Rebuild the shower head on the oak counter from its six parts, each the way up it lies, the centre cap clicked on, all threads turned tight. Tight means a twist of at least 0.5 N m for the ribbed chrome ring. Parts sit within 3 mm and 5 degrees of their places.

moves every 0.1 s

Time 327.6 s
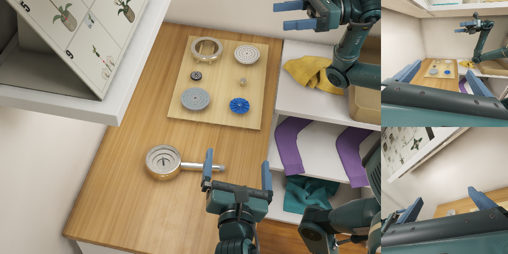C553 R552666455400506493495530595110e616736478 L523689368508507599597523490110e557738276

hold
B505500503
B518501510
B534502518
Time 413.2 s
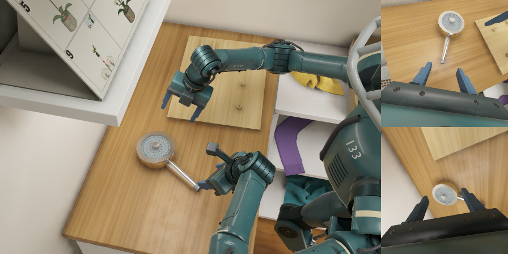C553 R490738438465594500590533472080e564720476 L510742387457582539567500574060e513681296

hold
hold
hold
hold
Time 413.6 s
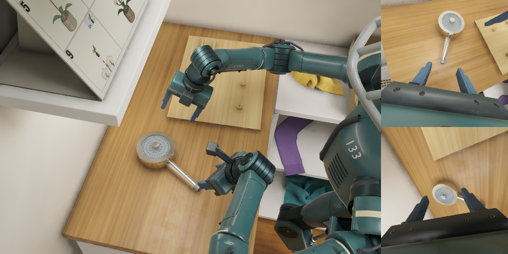C553 R490738438465594500590533472080e564720476 L510742387457582539567500574060e513681296

done
